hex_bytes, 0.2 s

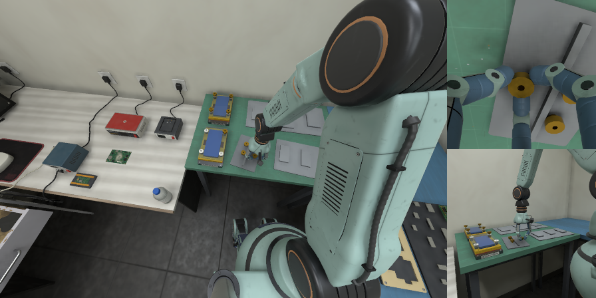R 153 653 326, 0 100 0, -81 0 59, 19, tips 0 -17 147, 15 9 146, -16 9 146. Base. Camera 1502, 0 87 49, 100 0 0

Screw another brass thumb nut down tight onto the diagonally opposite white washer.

82D82F7137FF7FE723F93800800800800800800800800800800800800
